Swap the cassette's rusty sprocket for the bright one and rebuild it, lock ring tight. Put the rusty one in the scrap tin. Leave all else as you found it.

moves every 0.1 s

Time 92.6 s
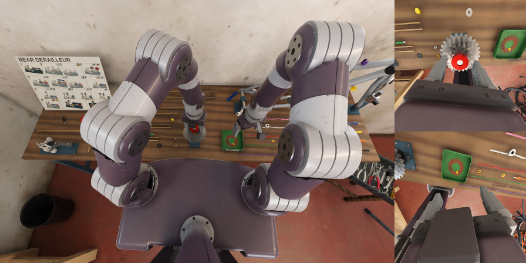C566 R550675328500600500594500533093e548551307 L493683336500600501597500475060e481561314

L490468495500485499500
L481468492500473500513
L472477490500461500500
L466485488499453500509
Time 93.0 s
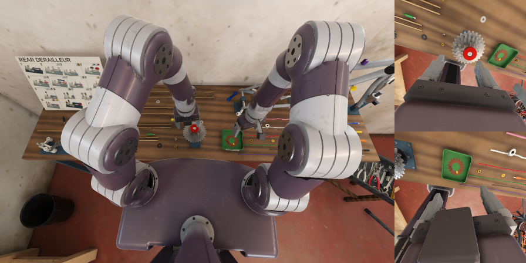C566 R550675328500600500594500533093e548551308 L485672333501600501598499519082e473551308

L464488487499450501500
L465487487499450501509
L466487487499451501500
L470489488500458501503
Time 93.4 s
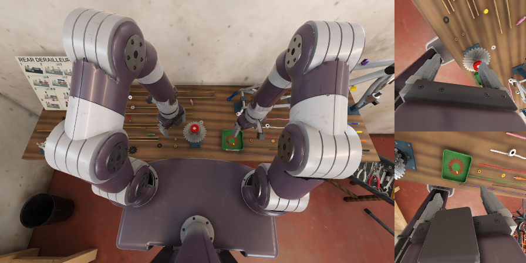C566 R550675328500600500594500533093e548551307 L470667328501600500561499579094e463545303

L478492491500469501500
L487495495500482501500
L495498497499492501500
hold
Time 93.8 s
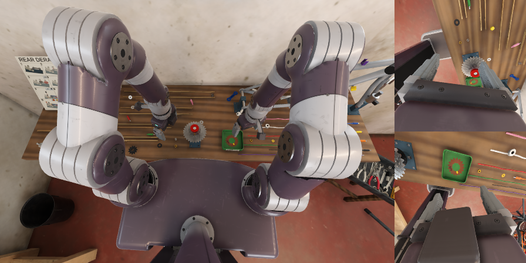C566 R550675328500600500594500533093e548551308 L466665326500600500542500591094e459543300

L500500499500500500500
hold
L499499499
hold
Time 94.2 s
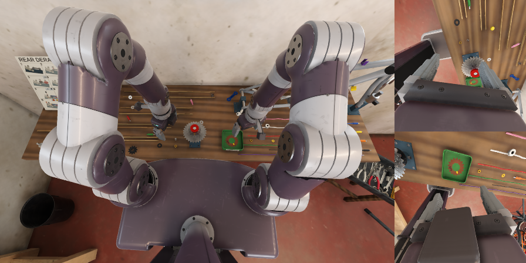C566 R550675328500600500594500533093e548551307 L466665326500600500542500591094e459543300

hold
hold
hold
hold
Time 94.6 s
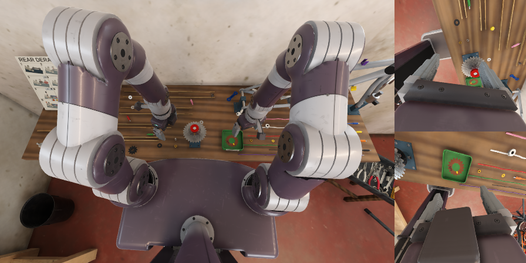C566 R550675328500600500594500533093e548551307 L466665326500600500542500591094e459543300

hold
hold
hold
hold
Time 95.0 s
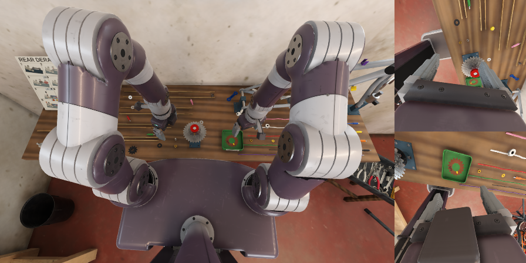C566 R550675328500600500594500533093e548551307 L466665326500600500542500591094e459543300

done
